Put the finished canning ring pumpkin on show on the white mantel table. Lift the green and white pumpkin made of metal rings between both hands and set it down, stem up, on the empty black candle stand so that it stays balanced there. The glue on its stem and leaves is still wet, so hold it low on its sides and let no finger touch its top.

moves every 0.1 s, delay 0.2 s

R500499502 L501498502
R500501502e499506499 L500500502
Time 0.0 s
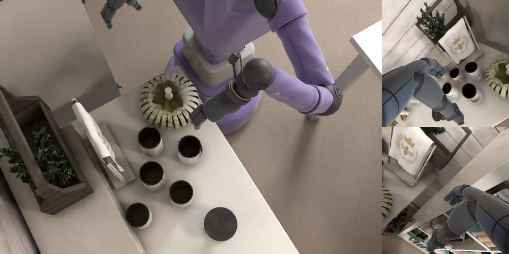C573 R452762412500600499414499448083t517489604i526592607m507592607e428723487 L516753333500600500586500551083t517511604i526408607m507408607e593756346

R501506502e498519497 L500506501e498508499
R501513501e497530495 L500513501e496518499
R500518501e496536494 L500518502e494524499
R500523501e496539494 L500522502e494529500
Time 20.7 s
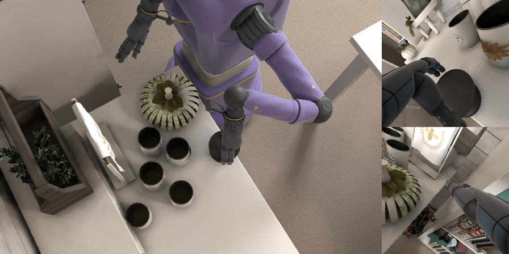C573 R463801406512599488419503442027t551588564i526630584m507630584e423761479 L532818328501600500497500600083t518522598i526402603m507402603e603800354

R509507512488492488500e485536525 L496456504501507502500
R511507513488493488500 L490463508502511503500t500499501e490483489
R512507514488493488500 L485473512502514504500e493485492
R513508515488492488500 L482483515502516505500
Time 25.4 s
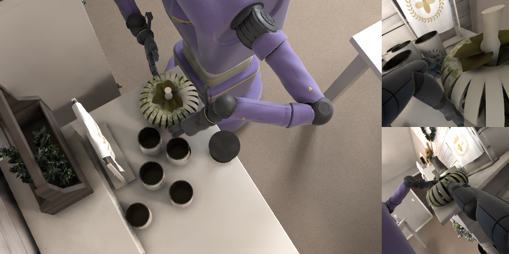C573 R483832411592513463465483408027t551588563i526630584m507630584e422821514 L499827349481595524579500561083t516513603i526406606m507406606e601793350

Ri500499501m500499501 Lt502498501i500504501
Lt502498501
R505498499i500499502m500499502 L499499507i500505501
R505498498i500498502m500498503 L499499508i500506501
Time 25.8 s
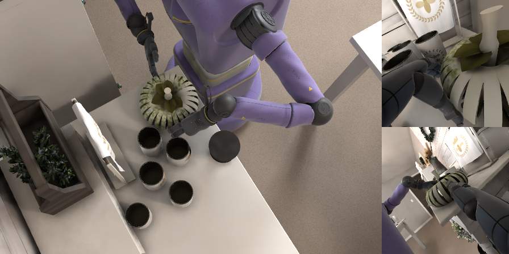C573 R483832410591513461464483408027t551588563i526630584m507630584e423822514 L499827349481595523579500562083t516511603i526405606m507405606e601793350

R505498498i500499502m500499502 Lt503498500
Lt503500500i500507502
R506498499 Lt503501500i500508502
Ri500498503m500498503 Lt503502499
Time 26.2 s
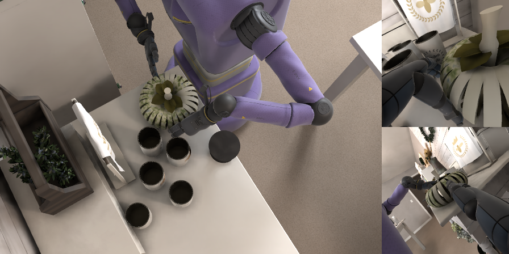C573 R483832410591513461463483409027t551588563i526630584m507630584e423822514 L499827349481595523578500562083t515511604i526405606m507405606e601793350

Ri500497503m500497503 Lt503504499i500509502
Lt505505498i500509502
Lt502505498i500510502
Ri500499502m500498502 Lt502503498
L499499508t500501500m500504501
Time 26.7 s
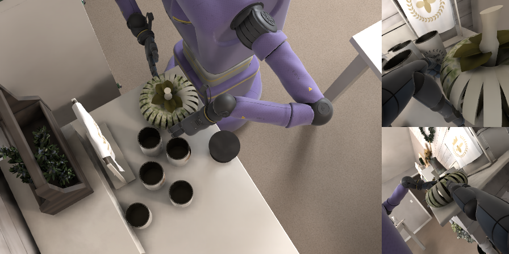C573 R483832410591513461463483409027t551588563i526630585m507630585e423823515 L498827349481595523578500562083t517515602i526406606m507406606e601793350

R507498499 Lt499496501i500514502m500508501
Lt500484504i500522502m500512502
R507498498m500498502 L499499509t501479505i500525502m500514502
R507498498m500498502 Lt501482504
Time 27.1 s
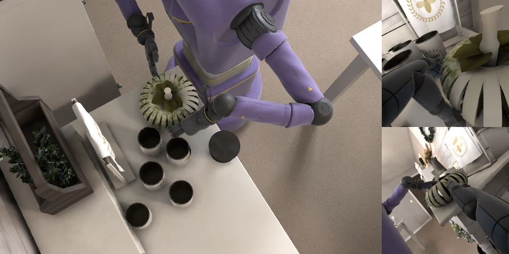C573 R483832410591513461463483409027t551588563i526630584m507630584e423823515 L498827349481595523578501563083t517517601i526407606m507407606e601793350

Ri500498502m500498502 Lt502493502i500514501m500506501
R508497499i500498502m500498502 L499500510t503503499i500507501m500501500
Ri500498502 Lt503509497i500503500m500498500
Lt503511496i500501500m500497500
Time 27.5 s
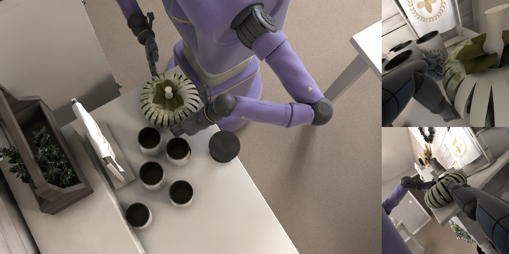C573 R483832410591513460462483409027t551588563i526631584m507631584e424824516 L499826349481596522578501563074t513504605i526415608m507415608e601793350

Lt503511496i500499500m500497500
Ri500497503m500497503 Lt502506498i500503501
Lt501498501i500509502m500504501
Ri500497503m500497503 Lt501490504i500515502m500508502
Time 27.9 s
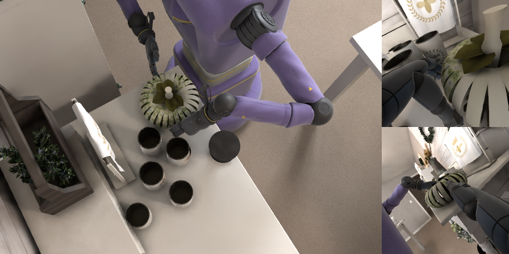C573 R484832410591513460462483409027t551588563i526630584m507630584e424824515 L499827349481595523578501563083t516514601i526410607m507410607e601793350

R507498498i500498502m500498502 Lt501485505i500519502m500510502
Ri500499502m500499502
R508498499 Lt502491502i500516501
Lt503496501i500512501m500504501
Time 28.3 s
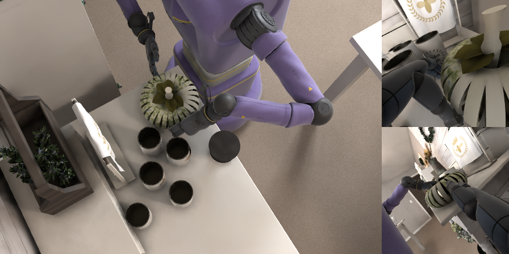C573 R484832410591513460462483409026t551588563i526629585m507629585e424824515 L498826349481596523578501563083t515511603i526410607m507410607e601793350

Ri500497504m500497504 Lt503502499i500508501m500502500
Lt503505498i500505501m500501500
Ri500497503m500497503 Lt503507498i500504501m500499500
Ri500498502m500498502 Lt503506498i500503501
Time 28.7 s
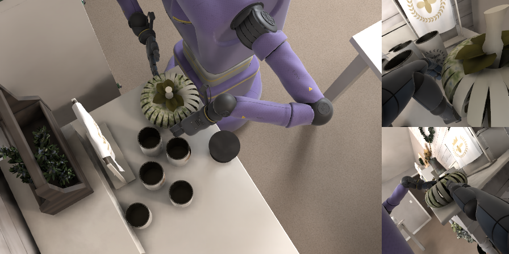C573 R484832411591513460462483409027t551588563i526631584m507631584e424824516 L499826349481596523578501563079t514508604i526413607m507413607e601793350

Lt502500500i500508501m500502500
Ri500497503m500497503 L499500509501501500500t502493502i500513501m500506501
L499499509501499500500t502490503i500515501m500507501
L499499509501499499500
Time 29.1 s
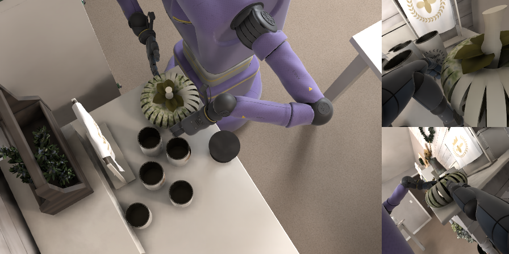C573 R484832411591513460462483409027t551588563i526630584m507630584e424824516 L499826349481595523578501563083t515514601i526410607m507410607e601793350

Ri500497504m500497504 L499500509501499500500i500513501
Ri500496504m500496505 L499500508t505496502i500512502m500505501
Ri500497504m500497504 Lt506499501i500510501m500504501
Ri500497503 Lt506500500i500509501m500503501
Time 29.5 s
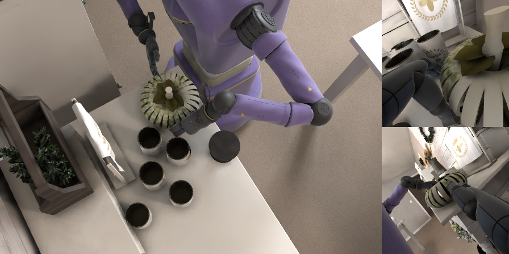C573 R484832411591513460462483409026t551588563i526630584m507630584e424824516 L499826350480595522574500567083t511510603i526411607m507411607e601793350

Lt506501500i500508501
R507497498 L499499508t506503499i500506501m500502500
R507492498i500498503 L499493508t506501500i500507501
R508484498m500498503 L499486507t506498501i500509501m500504501
R508474498 L499476507t506496502i500510501
R507466499 L499468508
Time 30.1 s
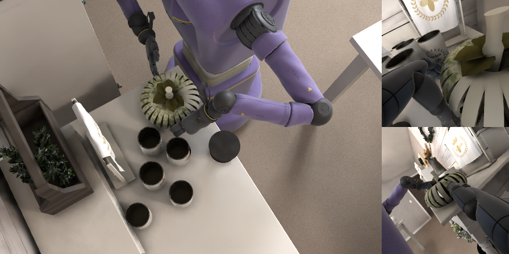C573 R484831410591513460462484409026t551588563i526629585m507629585e424824516 L499826350480595522574500567083t511512601i526411607m507411607e600793350

R507459499i500496505m500496505 L499461508
R508455498m500496505 L500456507t506499501
R510453496i500496504 L502453505t506500500i500509501
R513454494i500496504m500496504 L504455503t506501500i500508501m500503500
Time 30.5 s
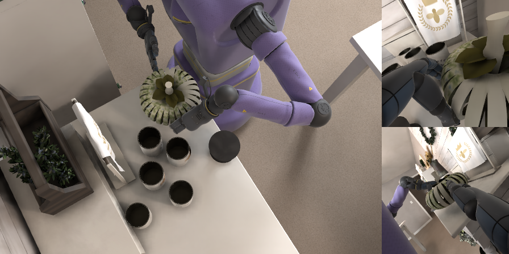C573 R484819410591513460462484409026t551588563i526629586m507629586e422821515 L499814349480595522574500567083t510510602i526411607m507411607e598791348

R520460487500493500500i500497503m500497503 L513461496500501500500t506501500i500507501
R528468479500492500500i500498501m500498501 L522469489t506500501i500508501m500503501
R535480473500492501500i500500499m500500499 L529481483501500500500e509513508
R537490470500492501500i500501498m500501498 L532492480501500500500
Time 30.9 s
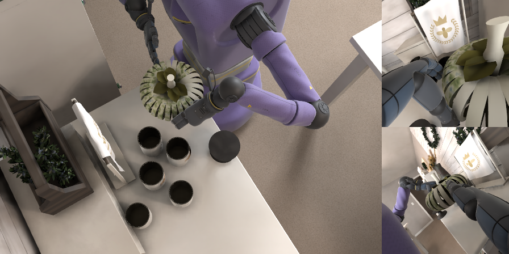C573 R486801408591512460462484409024t551588563i526627588m507627588e420816508 L502796347480596521574500568083t510511602i526412607m507412607e596788346

R538496469500492501500i500502497m500502498 L534497479500500500500
R538498469500492501500m500501499e512481453 L534498479500500500500
R538498470500492501500i500501499m500501499e513478455 L533498479500500500500t505500500
R538498470500491501500i500501499 L533498478500501500500i500508501
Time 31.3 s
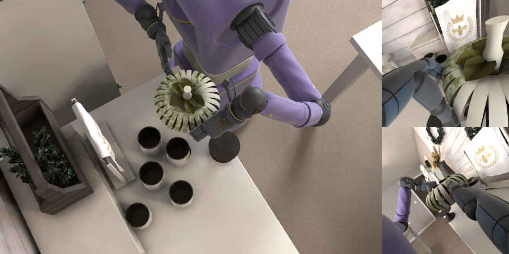C573 R497796397592512463465484408026t551588563i526629585m507629585e426818491 L514791337479595521571500570083t511511602i526411607m507411607e600797351

R537499470m499500500 L533499478500501500500
R536499470500492501500i500499502m500498502 L533500479500501500500t504498501i500509501
R537502470500492501500 L533502479500500500500t504497502i500510502m500504501
R535508472499492501500i500498503m500497504 L530507481
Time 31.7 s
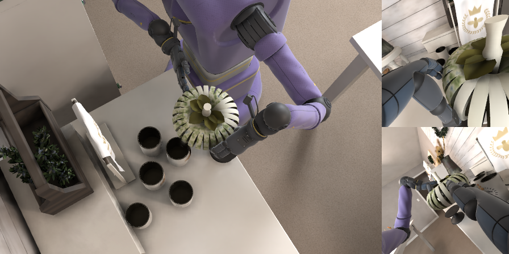C573 R511796382594512467469484406029t551588563i526632581m507632581e435816475 L531791323478595520568500573083t513511602i526411607m507411607e603803355

R528518480i500497504 L521517488500502499500t504497501i500511501e506509510
R520526489500494500500m500497505 L512526495
R514527496i500496505m500496505 L504528502t504499500i500510501
R511523500i500496506m500496506 L500524505t504500500i500509501
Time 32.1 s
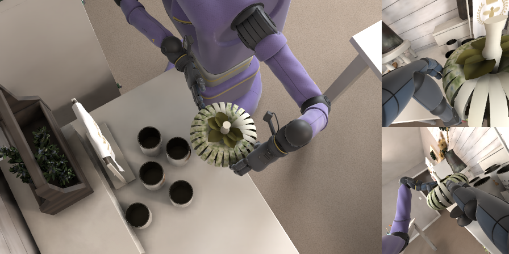C573 R522799371595513470473483405030t551588563i526633580m507633580e445814465 L544794313477595520565500576083t513510603i526411607m507411607e605807359

R510517501i500495507m500495507 L498518506
R509512501i500495507m500495507 L498513507t504499501i500510501
R509505502i500497504m500497504 L497507507t504498501i500511501
R509500502i500497503m500497503 Lt504497501
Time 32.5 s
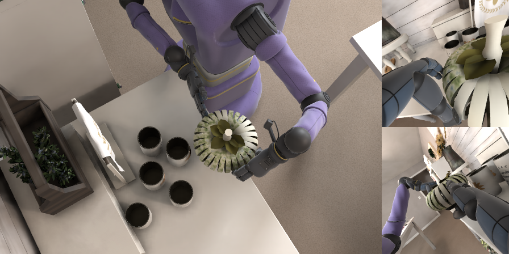C573 R524811369595512470472484405028t551588563i526631583m507631583e449819465 L546806311478595519565500576083t513510603i526411607m507411607e606813364

hold
Ri500498502m500498502 Lt505499501i500510501
Ri500497503m500497503 Lt505500500i500509501
R510499502 L497500508
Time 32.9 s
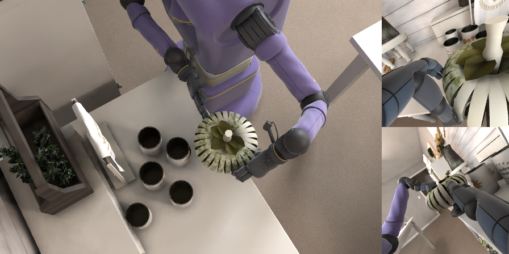C573 R524814369595512470472484405026t551588563i526629586m507629586e449820466 L547809311478596519565500576083t512509603i526411607m507411607e606814365

R509501503i500498502 L497503508t505500500m500503500
R509502503m500498502 L496504508t505499501
R509503503 L496504508t505497502i500511501m500504501
R508504502 L496505508
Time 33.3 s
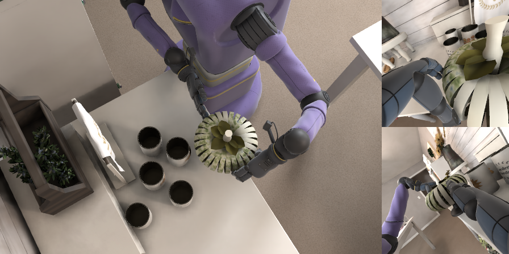C573 R524815369595512470472484405025t551588563i526628586m507628586e449821466 L547810311478596519565500576083t512510602i526411607m507411607e606815366

R508504501 L497505508t505498501i500510501
R508503501 L497506507t505500500i500508501m500503501
L496506507t505502499i500507501m500502501
Ri500497504 Lt505504499i500506501
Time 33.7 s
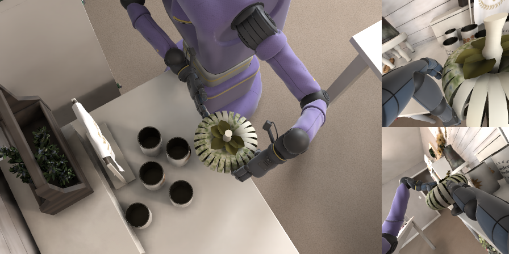C573 R524816370595512471473482405027t551588563i526630584m507630584e449820466 L546810312477595519565501576083t512510603i526411607m507411607e606815367

Lt505502500
Rm500497504 Lt505498501i500509501m500504501
R507501501 Lt505495502i500511502
Lm500505501
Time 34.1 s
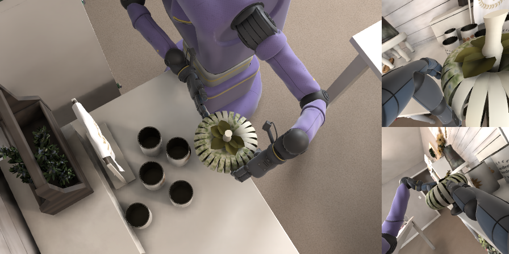C573 R524816370595513471473482405027t551588563i526630584m507630584e449821466 L546811312477595519565501576083t512513601i526410607m507410607e606816367

R507501502 L498502506t505495502
R503501507 L501502502t507499501i500504500m500500499
R497500514i500497503 L506503495t507507498i500492496m500490495
R489496523 L513502487499503500500t504514494i500485492m500485492
R482493531i500501499m500501499 L519500482497505502500t500512494i500484492
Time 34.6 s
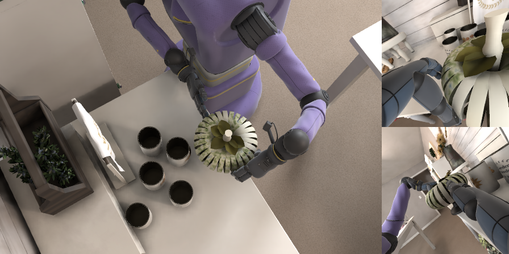C573 R524817370595512472474482405026t551588563i526629586m507629586e449820466 L547811311477595519566501575083t514510603i526411607m507411607e606816367

R477489536i500502497m500502497 L518502485495509504500t500508495m500490494
R475486539i500502497m500502497 L515505490492512505500t498503497i500495497
R476484539 L512506494491513505500t499501499
R477484537500499500500i500501499m500501499 L510506496491513505500t499501499
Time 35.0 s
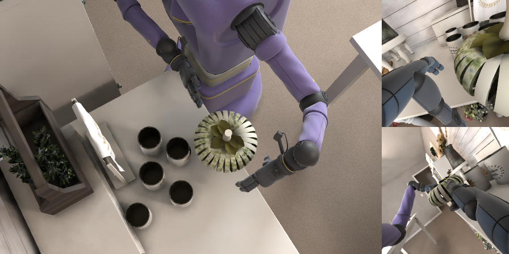C573 R516814382596513475477484404025t551588563i526628587m507628587e438819475 L553813304476595518572505569083t518524597i526396599m507396599e606816366

R480486533 L510507496492513505500
R484489528 L510507496492513506500
R487491522 L509506497492513506500
R490493516 L509506498492512505500
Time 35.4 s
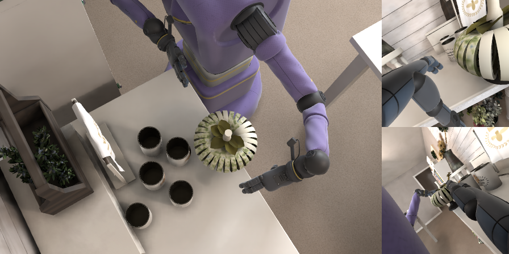C573 R506808398596513475477484404027t551588563i526630585m507630585e426817490 L558817301471595511583519552083t517525596i526394598m507394598e604818367

R495496509 L508505498493511504500
R499498504 L507504498495509503500
L505503499496507502500
L504501500496505502500
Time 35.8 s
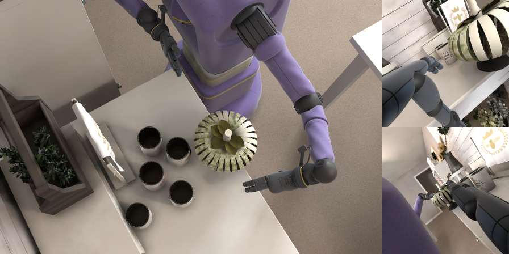C573 R501805404596513475478484404027t551588563i526630585m507630585e422814496 L561820299465594506589531533083t517525596i526394598m507394598e602820366

L502500500498503501500
L501499501
L500499502500500500500
hold
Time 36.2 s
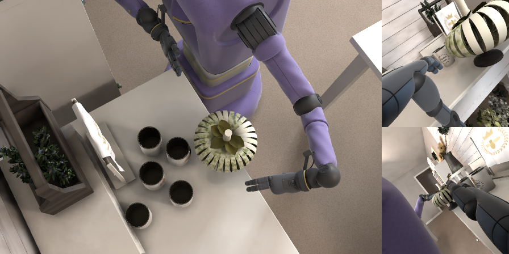C573 R501805404596513476478484404027t551588563i526630585m507630585e421813496 L563821298463593504590535524083t517525596i526394598m507394598e602819365

Lt501500500
L501498501t520487506i500496499m500496499
Lt545462503i500491497m500491497
Lt554435490i500484493m500484493
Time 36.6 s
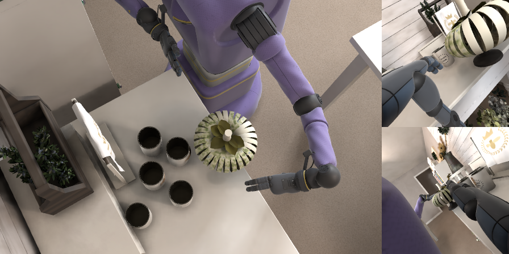C573 R501805404596513476478484404027t551588563i526630585m507630585e421813496 L563821299463593504590535524083t517525596i526394598m507394598e602819365

Lt536418472i500480488m500480488
Lt499419463
Lt479443473
Lt477470485
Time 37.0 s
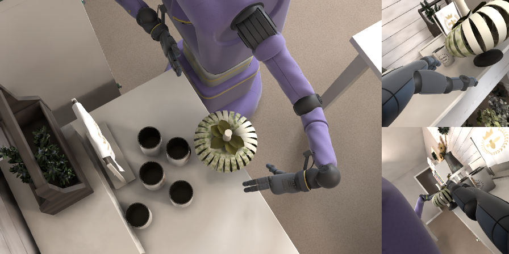C573 R501805404596513476478484404027t551588563i526630585m507630585e421813496 L563821299463593504590535524075t574469590i526378591m507378591e602819365

Lt489490496
L500500501t493496500
L502507500498503502500
L505517498496506503500
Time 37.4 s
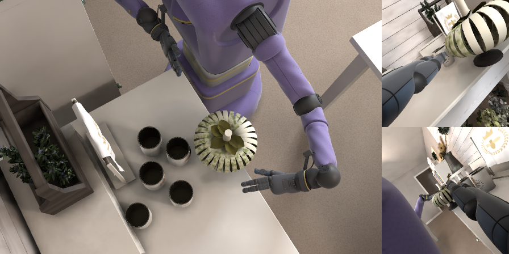C573 R501805404596513476478484404027t551588563i526630585m507630585e421813496 L563821299463593504590535524028t556414563i526370585m507370585e602819365

L507526497494509505500
L508531499493511506500
L507533511493510505500e498510508
L505530525494509505500e502517520
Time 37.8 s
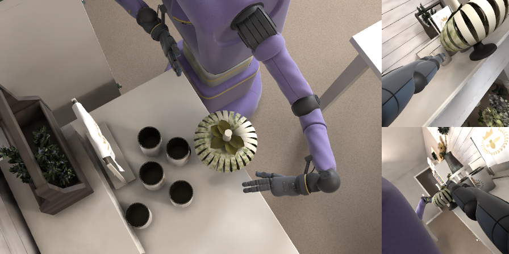C573 R501805404596513476478484404027t551588563i526630585m507630585e421813496 L565829297459591503590540515026t552412563i526370585m507370585e600821365

L501520539496506503500
L497508548
L495502551
L494500551e513512547
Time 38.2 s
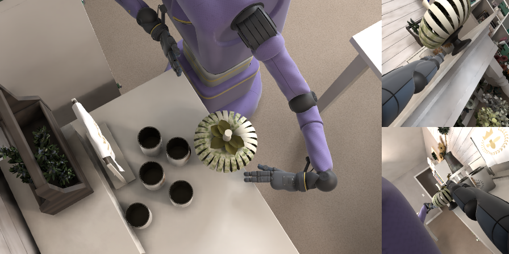C573 R501806404596513476478484404027t551588563i526630585m507630585e421813496 L566841304453588501588547500026t551412563i526370585m507370585e600828373

L494499550e514507547
L493499549e506508544
L485499541
L476499530
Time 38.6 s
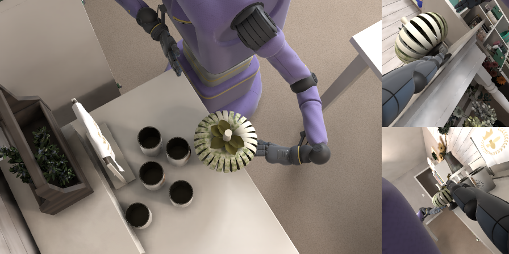C573 R501805404596513476478484404027t551588563i526630585m507630585e421813496 L563842328453588500588547499026t551412563i526370585m507370585e605835394

L471499516
L470498505
L475499500
L481499500
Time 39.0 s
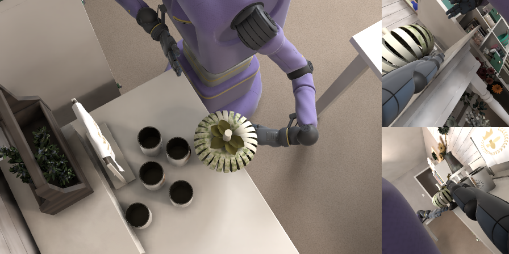C573 R501805404596513476478484404027t551588563i526630585m507630585e422813496 L554843341453588500588547499026t551412563i526370585m507370585e602839405

L490498501
hold
hold
hold
